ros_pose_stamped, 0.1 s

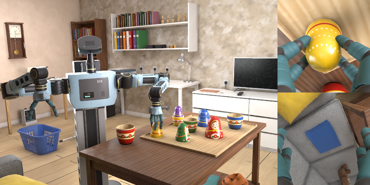R 391 -338 995, 0 0 -100, 0 100 0, 112, tips 19 -66 131, 19 66 131, -19 66 131, -19 -66 131. L 353 333 828, 0 0 -100, 99 -11 0, 36, tips 20 25 130, 19 -27 131, -19 -28 131, -19 27 131. Base. Camera 1888 -380 1339, -92 36 -17, 37 93 -3
right_pose: {position: {x: 0.3908, y: -0.3380, z: 0.9947}, orientation: {x: 0.000, y: -1.000, z: 0.000, w: 0.001}}
right_gripper: {position: 0.1117}
right_thumb: {thumb_x: 0.0186, thumb_y: -0.0659, thumb_z: 0.1312}
right_index: {index_x: 0.0186, index_y: 0.0657, index_z: 0.1312}
right_middle: {middle_x: -0.0186, middle_y: 0.0657, middle_z: 0.1312}
right_ring: {ring_x: -0.0186, ring_y: -0.0657, ring_z: 0.1312}
left_pose: {position: {x: 0.3526, y: 0.3330, z: 0.8279}, orientation: {x: -0.746, y: -0.666, z: 0.000, w: 0.000}}
left_gripper: {position: 0.0355}
left_thumb: {thumb_x: 0.0200, thumb_y: 0.0248, thumb_z: 0.1298}
left_index: {index_x: 0.0186, index_y: -0.0270, index_z: 0.1309}
left_middle: {middle_x: -0.0186, middle_y: -0.0284, middle_z: 0.1311}
left_ring: {ring_x: -0.0186, ring_y: 0.0273, ring_z: 0.1313}
base: {forward: 0.0000, left: 0.0000, turn_left: 0.000}

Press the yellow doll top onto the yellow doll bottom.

right_pose: {position: {x: 0.3909, y: -0.3381, z: 0.9946}, orientation: {x: 0.000, y: -1.000, z: 0.000, w: 0.001}}
left_pose: {position: {x: 0.3526, y: 0.3333, z: 0.8298}, orientation: {x: -0.746, y: -0.666, z: 0.000, w: 0.001}}
left_gripper: {position: 0.0205}
left_thumb: {thumb_x: 0.0187, thumb_y: 0.0010, thumb_z: 0.1207}
left_index: {index_x: 0.0186, index_y: 0.0125, index_z: 0.1110}
left_middle: {middle_x: -0.0186, middle_y: 0.0125, middle_z: 0.1112}
left_ring: {ring_x: -0.0186, ring_y: -0.0134, ring_z: 0.1105}
base: {forward: -0.0001, left: 0.0001, turn_left: 0.000}
